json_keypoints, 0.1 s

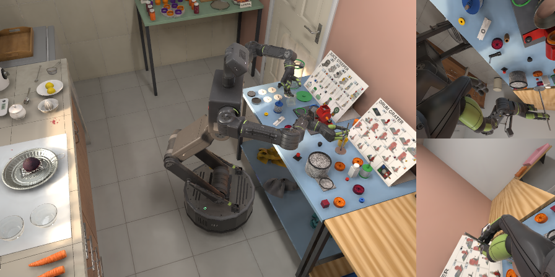R 659 -112 274, 98 22 -1, 22 -98 -2, 3, tips 15 35 124, 24 52 126, 6 55 124, -10 43 56, -22 42 51. L 401 167 298, 42 -91 -2, 47 19 86, 61, tips 15 -9 124, 24 -84 125, 6 -85 125, -10 -40 66, -22 -39 60. Base. Camera 121 -1501 1569, -9 69 -72, 99 14 0
{"right": {"points": [541.7, -138.2, 274.8, 656.3, -100.6, 273.8, 661.3, -123.0, 273.3], "thumb": [14.9, 35.5, 124.1], "index": [24.0, 51.6, 125.5], "middle": [6.5, 55.1, 123.5], "ring": [-10.2, 43.4, 56.2], "little": [-21.8, 41.7, 50.7]}, "left": {"points": [351.3, 276.2, 300.8, 420.1, 175.0, 333.1, 382.5, 159.3, 263.5], "thumb": [14.7, -8.8, 124.4], "index": [23.8, -84.4, 125.4], "middle": [6.5, -84.7, 125.0], "ring": [-9.8, -40.4, 65.9], "little": [-21.5, -39.0, 59.5]}, "base": [0.0, 0.0, 0.000]}

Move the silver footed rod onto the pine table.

{"right": {"points": [546.9, -181.5, 276.7, 662.3, -147.3, 275.7, 666.4, -166.9, 275.1], "thumb": [18.9, 46.5, 121.1], "index": [21.9, 43.9, 122.5], "middle": [6.3, 53.0, 122.6], "ring": [-10.4, 43.7, 56.1], "little": [-21.1, 41.1, 51.3]}, "left": {"points": [351.4, 276.1, 300.3, 420.1, 174.8, 332.7, 382.4, 159.1, 263.2], "thumb": [14.8, -8.9, 124.4], "index": [23.8, -85.1, 125.6], "middle": [6.6, -85.2, 124.8], "ring": [-9.8, -40.4, 66.0], "little": [-21.3, -39.0, 59.6]}, "base": [0.0, 0.1, 0.000]}
